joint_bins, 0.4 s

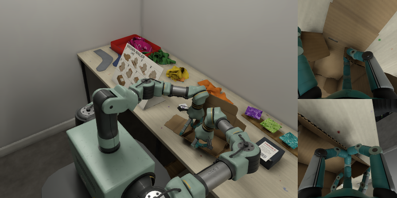R joints 93 11 -105 78 -100 81 101, 541 19 44, -7 17 -98, -49 85 18, 1, tips 0 -7 131, 14 0 132, -3 3 131. L joints 83 20 -86 65 -131 106 83, 626 133 39, 0 0 -100, 32 95 0, 67, tips 0 7 146, 98 -49 129, -7 -6 146. Torso joints 331. Base. Camera -149 -433 984, 48 61 -63, 80 -60 3

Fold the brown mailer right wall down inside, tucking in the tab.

128 128 128 128 128 128 128 0 128 128 128 128 128 128 128 128 128 123 134 134 148 110 126 143 95 128 128 128 123 127 131 128 128 128 127 128 128 128
